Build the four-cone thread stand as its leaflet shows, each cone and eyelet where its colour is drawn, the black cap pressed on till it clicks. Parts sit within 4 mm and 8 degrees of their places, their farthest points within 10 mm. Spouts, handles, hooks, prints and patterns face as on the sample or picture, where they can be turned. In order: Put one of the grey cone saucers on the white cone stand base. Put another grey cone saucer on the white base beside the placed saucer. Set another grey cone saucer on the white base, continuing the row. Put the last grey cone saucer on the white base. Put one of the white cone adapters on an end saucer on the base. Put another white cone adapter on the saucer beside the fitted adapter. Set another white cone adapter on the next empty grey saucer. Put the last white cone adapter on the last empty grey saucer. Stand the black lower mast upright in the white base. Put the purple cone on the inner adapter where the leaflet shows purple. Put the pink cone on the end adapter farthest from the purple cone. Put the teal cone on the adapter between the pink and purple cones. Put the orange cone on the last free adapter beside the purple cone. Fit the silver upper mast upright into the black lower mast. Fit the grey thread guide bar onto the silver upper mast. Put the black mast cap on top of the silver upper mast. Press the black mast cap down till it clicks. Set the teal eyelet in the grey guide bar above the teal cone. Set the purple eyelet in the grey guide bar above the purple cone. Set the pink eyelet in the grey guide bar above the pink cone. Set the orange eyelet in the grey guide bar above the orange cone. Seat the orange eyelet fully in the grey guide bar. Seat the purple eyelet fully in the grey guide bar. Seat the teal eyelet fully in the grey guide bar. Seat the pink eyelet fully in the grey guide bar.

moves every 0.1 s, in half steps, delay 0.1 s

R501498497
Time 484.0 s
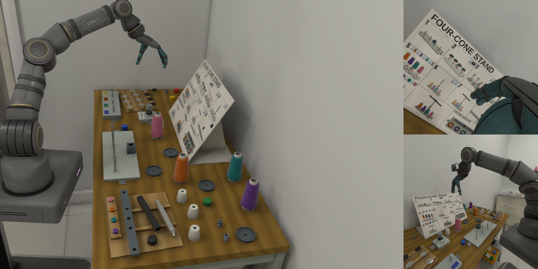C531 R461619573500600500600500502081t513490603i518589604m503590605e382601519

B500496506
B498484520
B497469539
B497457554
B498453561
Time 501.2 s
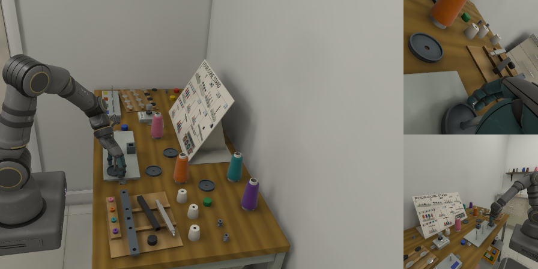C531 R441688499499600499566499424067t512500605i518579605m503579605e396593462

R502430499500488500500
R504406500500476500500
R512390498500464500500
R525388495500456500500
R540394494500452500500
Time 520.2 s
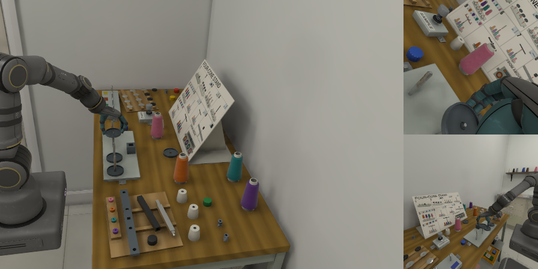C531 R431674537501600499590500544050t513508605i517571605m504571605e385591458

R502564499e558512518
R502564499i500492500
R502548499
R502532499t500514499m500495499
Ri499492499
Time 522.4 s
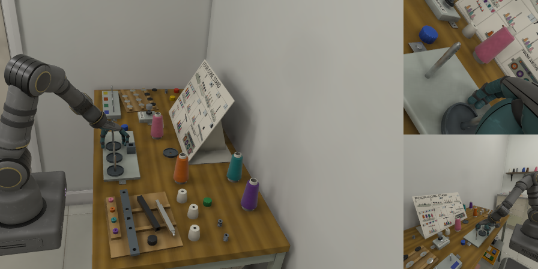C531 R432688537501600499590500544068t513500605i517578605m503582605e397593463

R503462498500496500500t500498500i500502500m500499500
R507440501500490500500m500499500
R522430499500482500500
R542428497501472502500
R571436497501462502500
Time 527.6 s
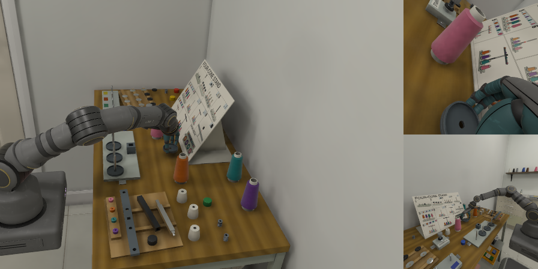C531 R485684537500600500532500595050t513509604i518571605m503571605e434618450

R416426526500530500500t501516498i499490499m501494499
R397442532500532500500t501514499i499491500m501495500
R383460537500530500500t501513499i499492500
R377474538500528500500t501512499
R373484539501528502500t501514499i500490499
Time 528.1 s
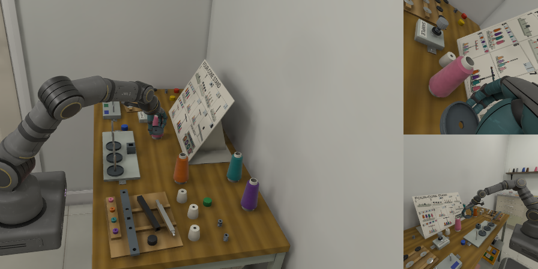C531 R468670543501600500550500586051t513508605i518571605m504571605e417601455

R373488539501528502500t501517498i500489499m500494499
R373490539501526502500t501518498i500488499m500493499
R375492539498526501500t501519498
R387500535498526501500
R403506531500524500500t501518498i499489499m500494499
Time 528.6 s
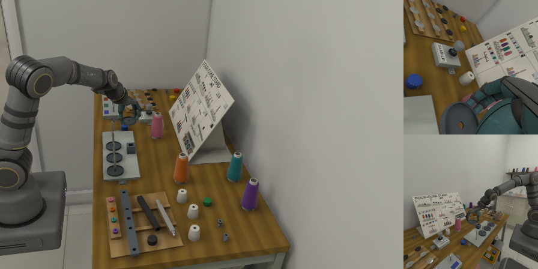C531 R441667551500600500566500575050t513508605i518570605m503571605e397593461

R432514522501518502500
R459518513503514501500
R482516505
R496510500500504500500
hold
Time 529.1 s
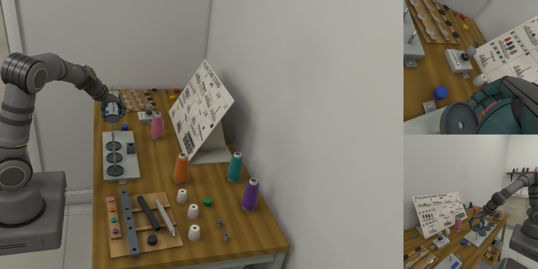C531 R427670556500600500575500566050t513508605i518571605m503571605e394593465

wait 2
Rt501517498i499490499
R501500497
R501504497
R501508497497500499500
R502512499
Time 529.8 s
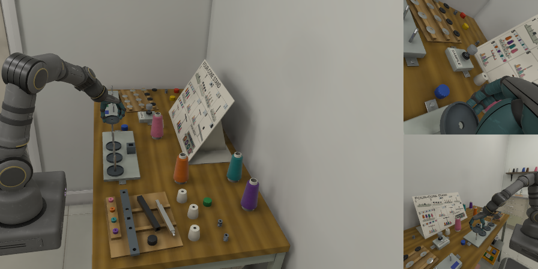C531 R427671555500600500576500566050t513508605i517571605m503571605e394593465

R500514500
R500520500500500500500e514506504
R501528497
R501542497
R502556499
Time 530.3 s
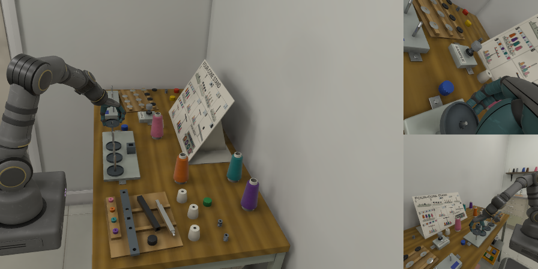C531 R427675556501600499576500565050t513508605i517571605m503571605e396594467

R500564500
R502562499
R501548497
R501532497
hold
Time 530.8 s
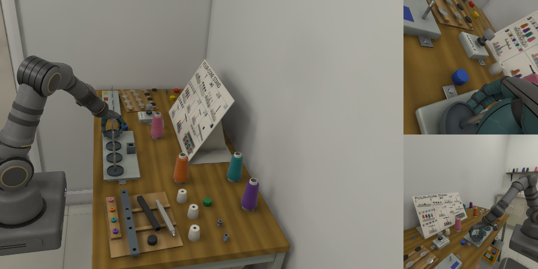C531 R427687556501600499576500565050t513508605i517571605m503571605e400597471

hold
R502500499
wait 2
Rt500508500i500495500m501497500
Rt501500500i500500501m500499500
Rt500499500i500501500m500501500
Rt500499500i500502500m500502500
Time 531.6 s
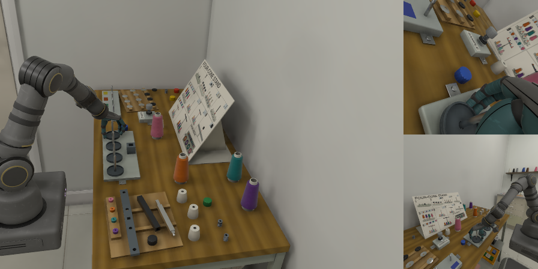C531 R427688556501600499576500565052t513507605i517572606m503571606e401597472

Rt500498500i500502500m500503500
Rt500498500i500503500m500503500
Rt500494500i500506500m500506500
hold
hold
